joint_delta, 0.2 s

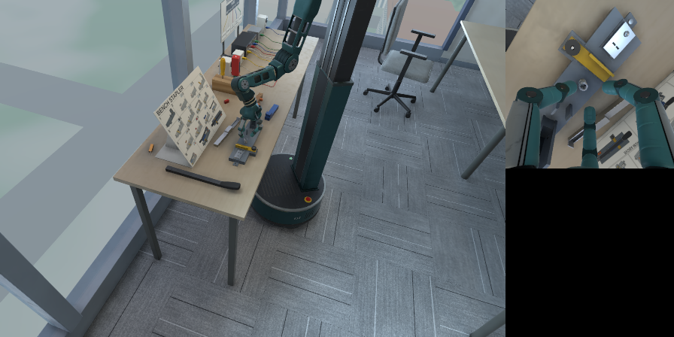R joints -27 10 79 28 -107 46, 368 199 86, 16 8 -98, 94 -32 13, 42, tips 0 -29 152, 25 15 152, -25 14 153. Torso joints 838. Base. Camera 635 1296 1024, -19 -66 -72, -98 21 7

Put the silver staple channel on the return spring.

R480461574432505378501i501501500m499501500 B500500500
